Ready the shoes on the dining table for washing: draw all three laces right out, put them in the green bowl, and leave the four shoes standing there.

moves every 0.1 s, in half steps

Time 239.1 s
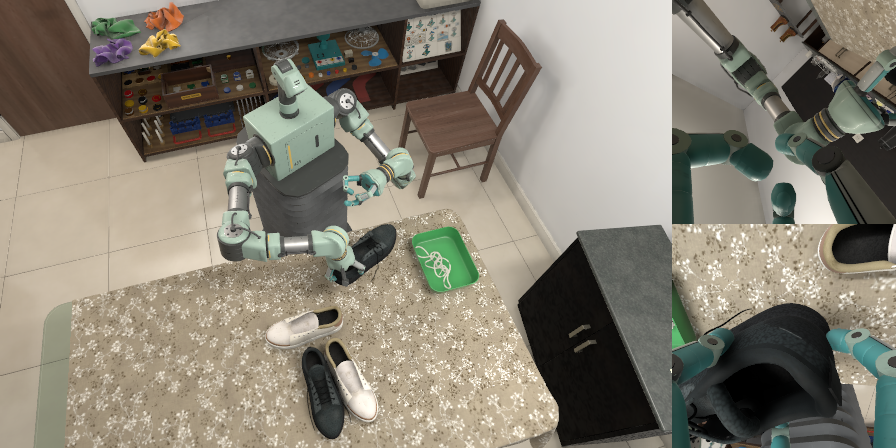C558 R499829408515598513406509533090t500443646i545523646m453522647e420766401 L502781443426502433518597482009t500500646i516491609m484490609e557840516

L490478518499500497500
L490478518499500497500
L490478518499500497500
L490478518e505486491
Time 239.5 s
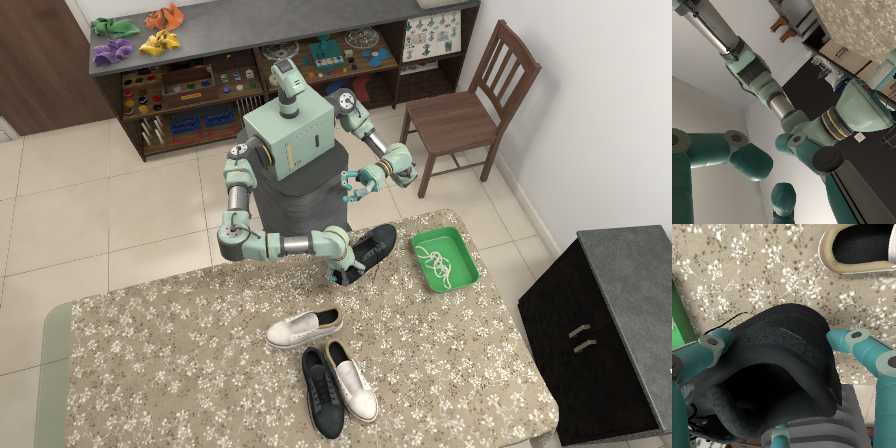C558 R499829408515598513406510533090t500443646i545523646m453522647e420766401 L501779444426502433519596482009t500500646i516491609m484490609e558838515

L490478518499500497500
L490478518
L488478517499500497500
Rt499529496i481487497 L492478518501498496500
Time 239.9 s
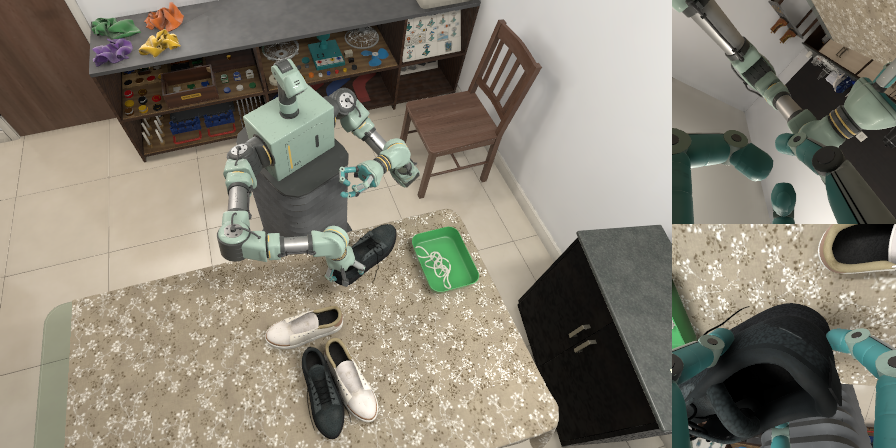C558 R499829408515598513406510533090t500443646i545523646m453522647e420766401 L499776447426503433520596481009t500500646i516491609m484490609e560835514

L510486528510496489500
L531496541521494481500
L552506555529490474500
L562510562535490469500e593396576
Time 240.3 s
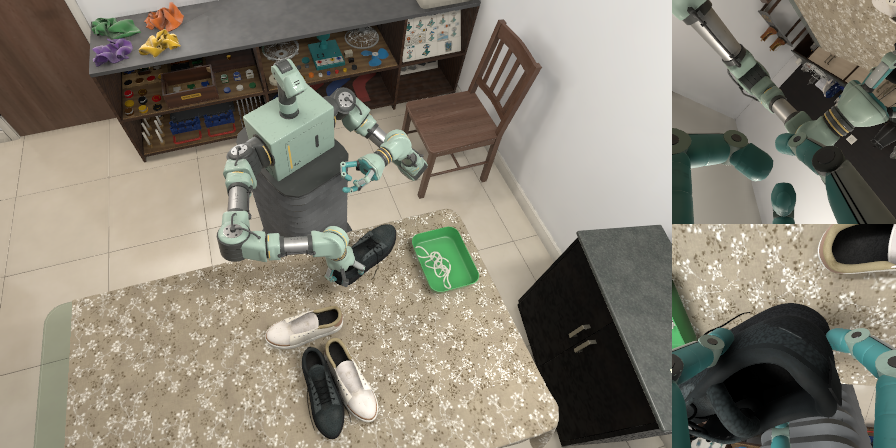C558 R499829408515598513406510533090t500443646i545523646m453522647e420766401 L501775450427511432526596487009t500500646i516491609m484490609e568827519

L567512566538488468500e587388583
L569514566540488467500e576386583
L570514565542488467500e565386584
L570516565542488467500e553388582
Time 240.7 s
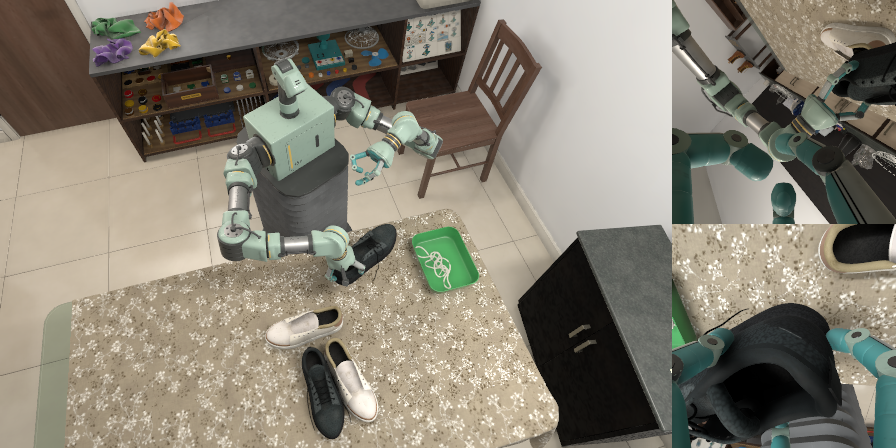C558 R499829408515598513406510533090t500443646i545523646m453522647e420766401 L511778460435535432542591507009t500500646i516491609m484490609e581810531

L574518570540488467500e543400588
L582526577538490468500e534416597
L592532585535492471500e526438609
L601538591534494473500e518456613
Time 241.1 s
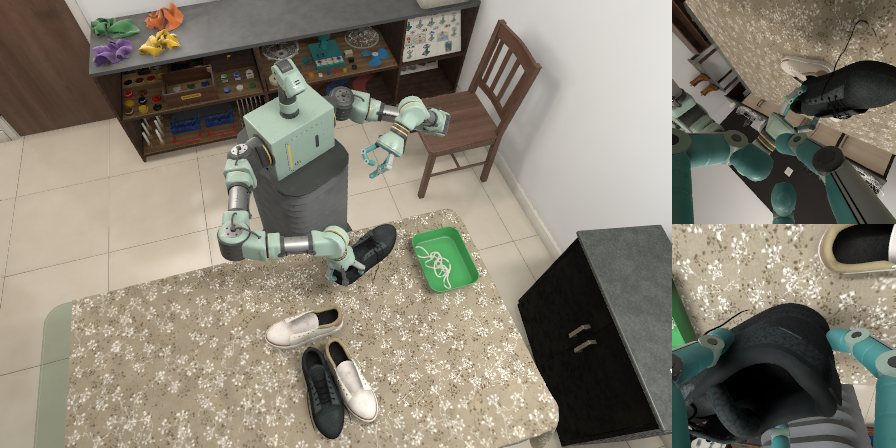C558 R499829408515598513406510533090t500443646i545523646m453522647e420766401 L523782470447558438555579528009t500500646i516491609m484490609e587796546

L606542595531494474500
L609544598531494474500
L609544598531494474500
L609546598531496474500
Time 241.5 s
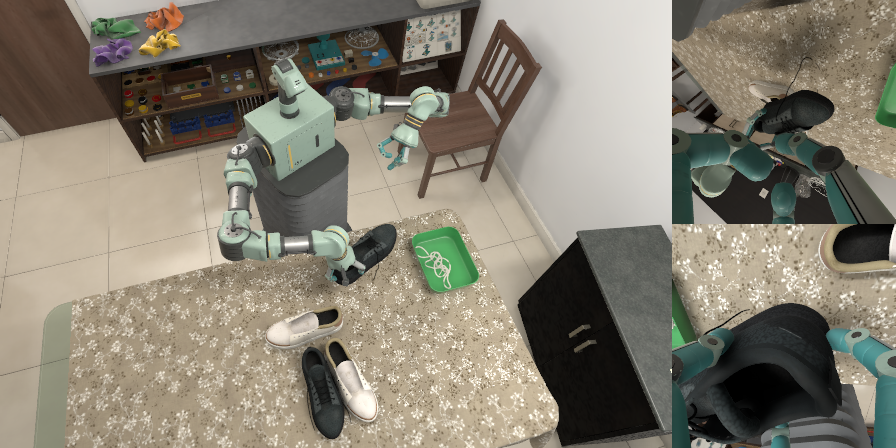C558 R499829408515598513406510533090t500443646i545523646m453522647e420766401 L542790486459576449564564543009t500500646i516491609m484490609e588791564

L607546598531496474500
L607548598531496474500
L607546598531494474500
L601546590529496474500
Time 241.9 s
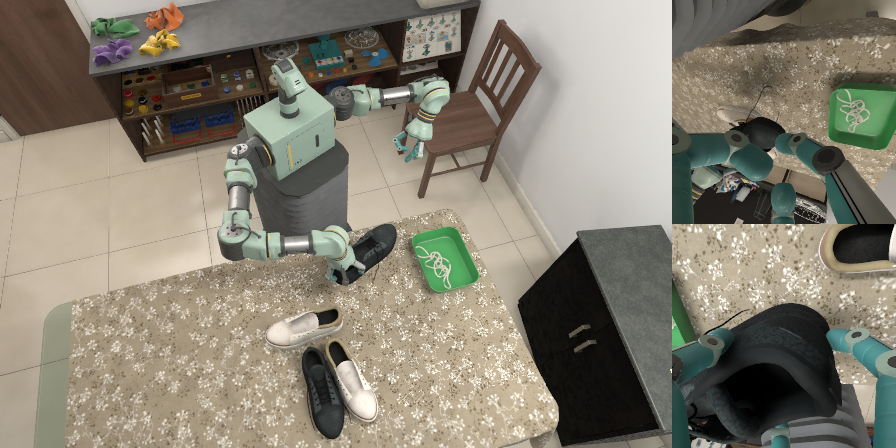C558 R499829408515598513406510533090t500443646i545523646m453522647e420766401 L558798501470587461570547553009t500500646i516491609m484490609e586787580

L569538546526496479500
L528532492521498486500e510500457
L483520436e521506402
Rt499529496i482486496m530475490 L450512395509498499500e524508367
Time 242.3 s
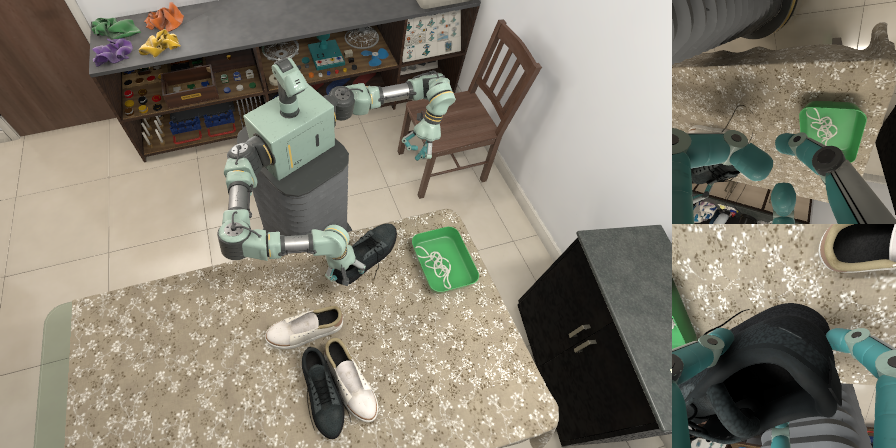C558 R499829409515598513406510533090t500443646i545523646m453522647e420766401 L567804505479593472573535559009t500500646i516491609m484490609e586787580

L431506377e519506351
L422504370503500503500
L420502369501500504500
Rt499529497 L421502367501500504500
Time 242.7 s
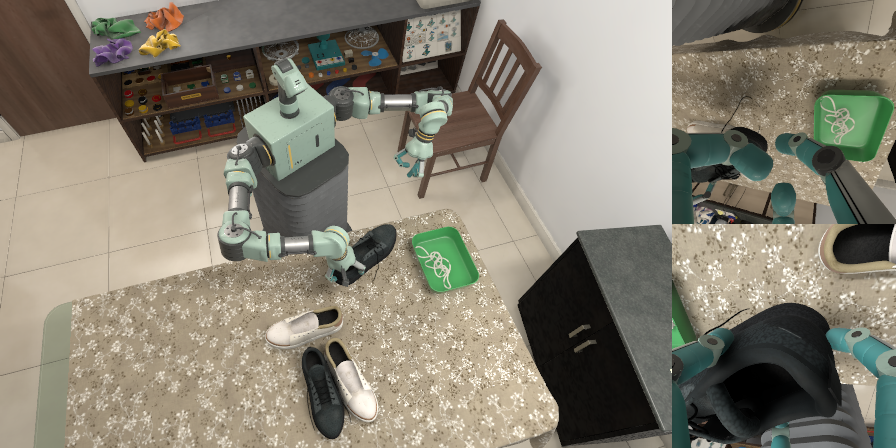C558 R499829408515598513406509533090t500443646i546522646m453522647e420766401 L558805488478594474572534561009t500500646i516491609m484490609e588787557

Rt499529496i481487497 L419502367501500504500e480506340
L419502367501500504500
L419502367501500504500
L421502367501500504500
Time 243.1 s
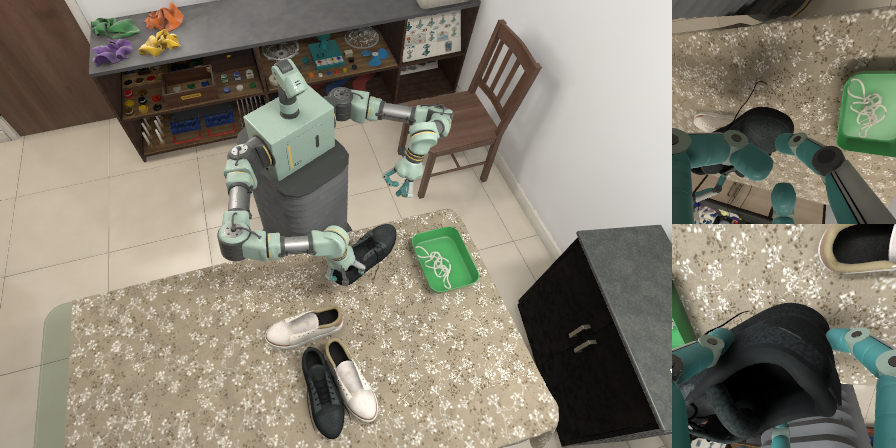C558 R499829408515598513406509533090t500443647i546522646m453522647e420766401 L545806465475594475571535561009t500500646i516491609m484490609e585787534

L421502367501500504500e444504356
L421504367501500504500e434510361
L422502370501500504500e426514365
L425502375499500504500e422510376
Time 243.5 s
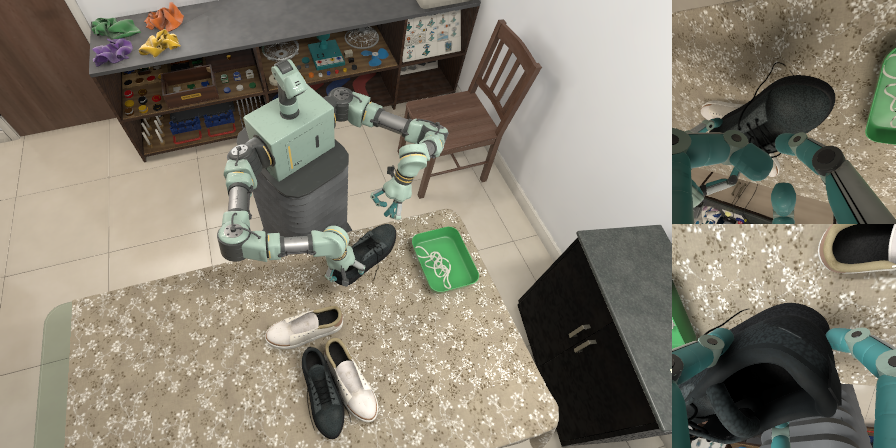C558 R499829408515598513406509533090t500443647i546522646m453522647e420766401 L535806447473593476571536561009t500500646i516491609m484490609e576787513

L437504396499500504500
L452502419
L471500453
L485498476
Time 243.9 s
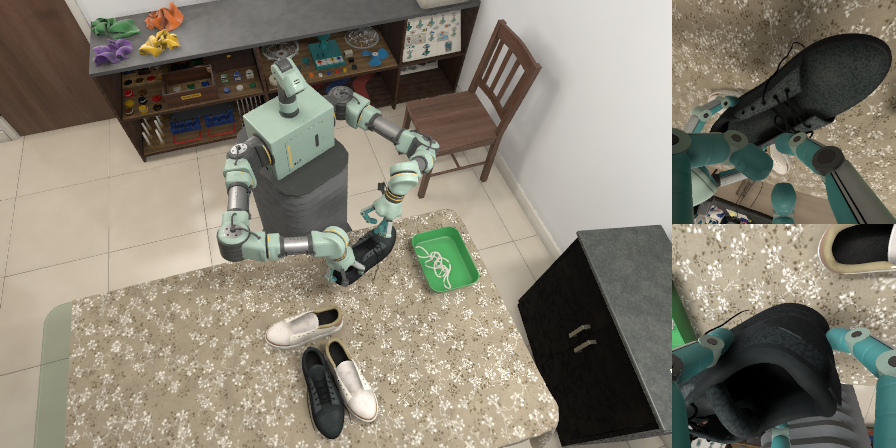C558 R499829408515598513406510533090t500443647i546522646m453522647e420766400 L525807430471593477570537561009t500500646i516491609m484490609e567787500

hold
hold
hold
hold
L498510508509500490500
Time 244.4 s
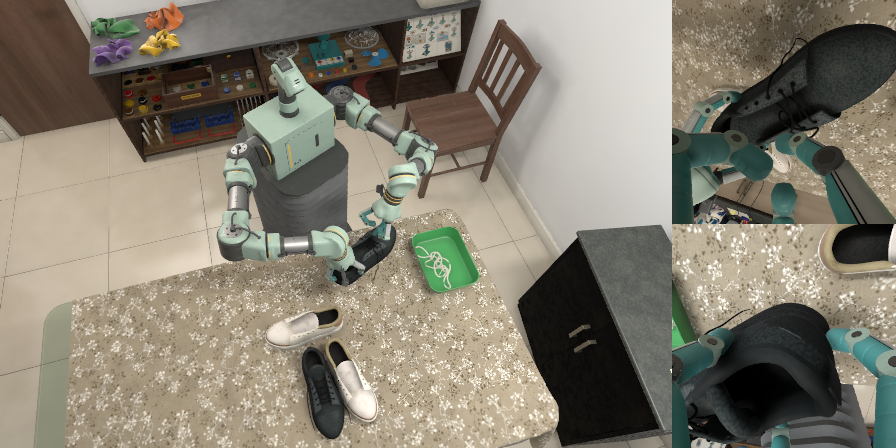C558 R499829408515598513406510533090t500443647i546522646m453522647e420766400 L525807429471593476570537561009t500500646i516491609m484490609e566787499

L496522511519500479500
L498532514529500469500
L498536514533498464500
L498536514533498462500
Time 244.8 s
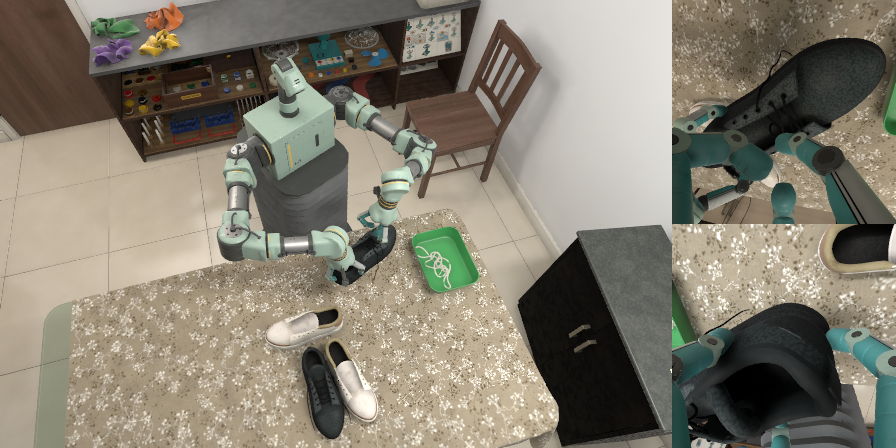C558 R499829408515598513406510533090t500443647i546522646m453522647e420766400 L525811431483598487573521564009t500500646i516491609m484490609e564781496

L498536514531498464500
L498532512523500474500
L499528510
L498524506506500494500
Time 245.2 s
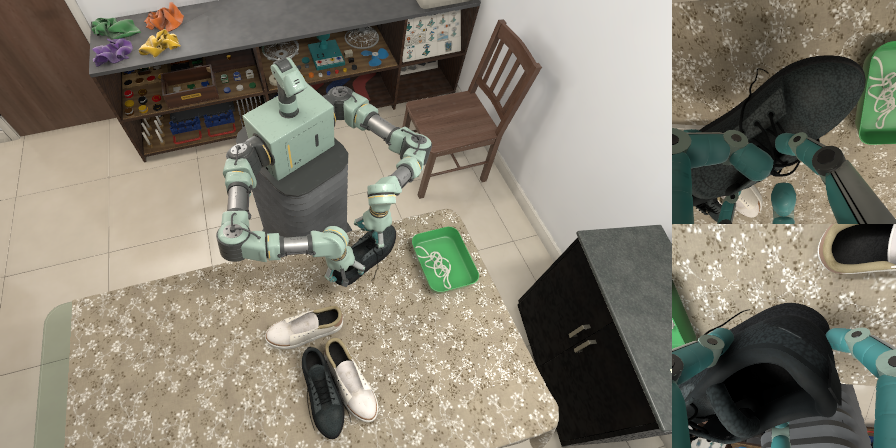C558 R499829408515598513406510533090t500443647i546522646m453522647e420765400 L525817432498600501575501566009t500500646i516491609m484490609e559776492

L496520505
L494514500497500503500
L490508497491500508500e503538499
L489502494487500513500
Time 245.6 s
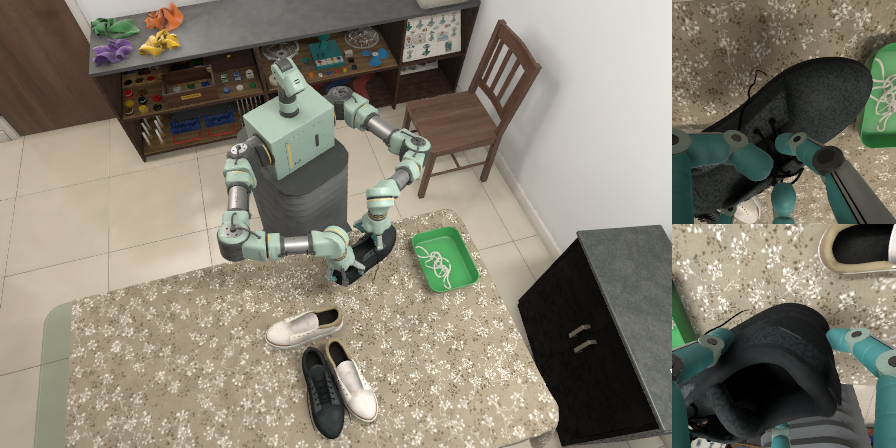C558 R499829408515598513406510533090t500443647i546522646m453522647e420765400 L524820432498600501575501566009t500500646i516491609m484490609e559778491

L489498494486500517500
L491498495486498517500
L491498495486498517500
L489498494484500516500
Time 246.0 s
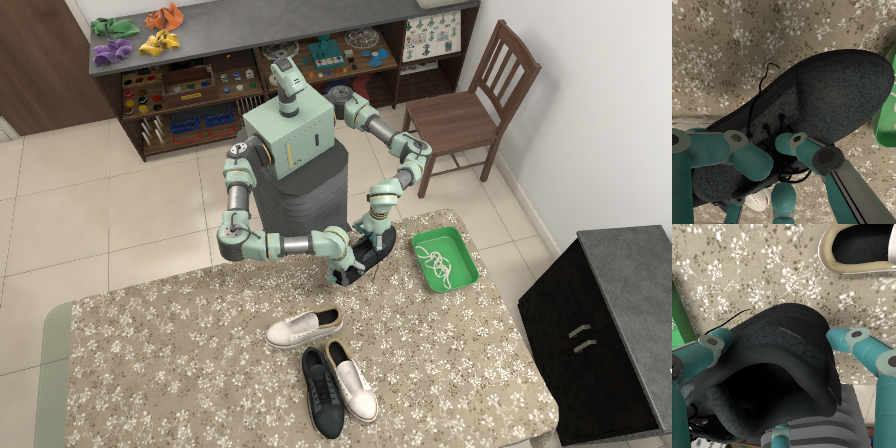C558 R499829408515598513406510533090t500443647i546522646m453522647e420765400 L522820430490599494574512566009t500500646i516491609m484490609e560784493

L489498494487500515500
L490496497490500511500
hold
hold
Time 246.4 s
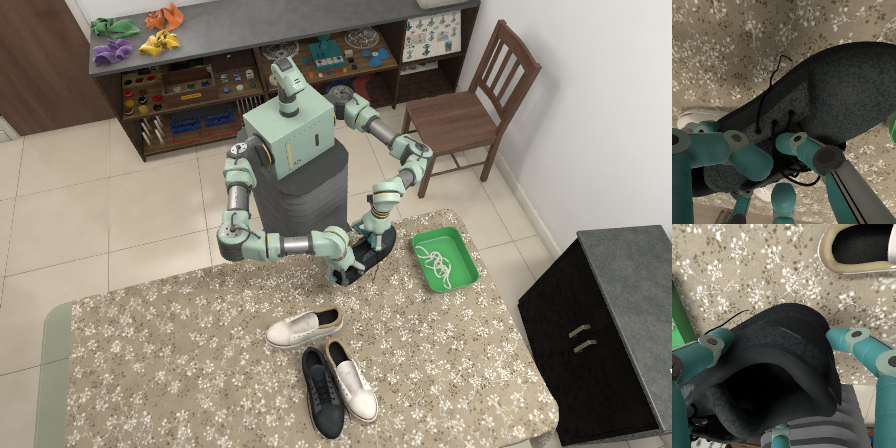C558 R499829408515598513406510533090t500443647i546522646m453522647e420765400 L521820429483598488573520565009t500500647i516491609m484490609e561788494

L499496502497500501500
Lt500499500
hold
L501498504
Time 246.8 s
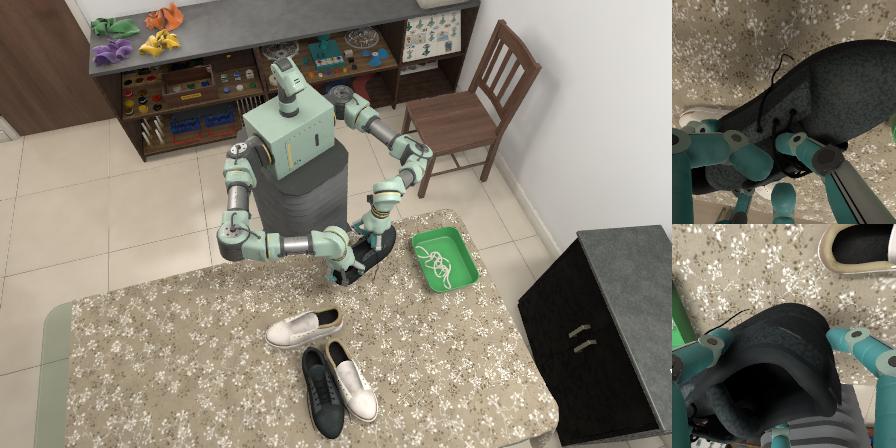C558 R499829408515598513406510533090t500443647i546522646m453522647e420765400 L521820429483598488573521565009t500500647i516491609m484490609e562788494

hold
hold
L499496504
L499494502501500498500
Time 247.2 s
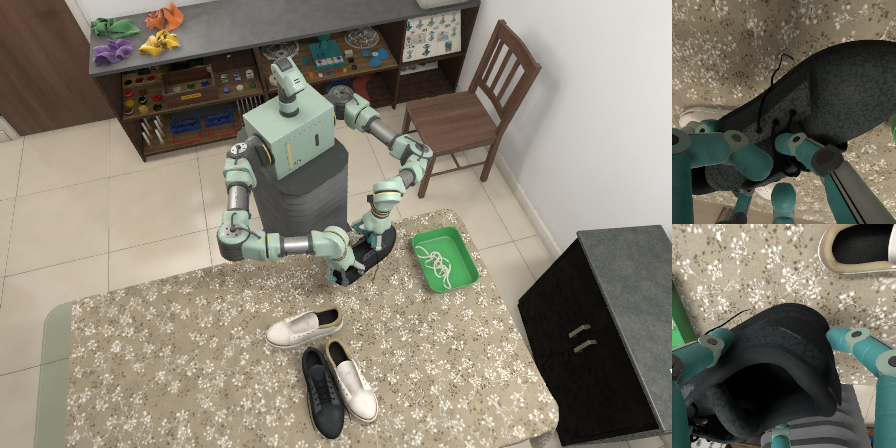C558 R499829408515598513406510533090t500443647i546522646m453522647e420765400 L521820429483598487573521565009t500499647i516491609m484490609e562788494

L497490501
L496490501503500497500
L492490498
L490494493
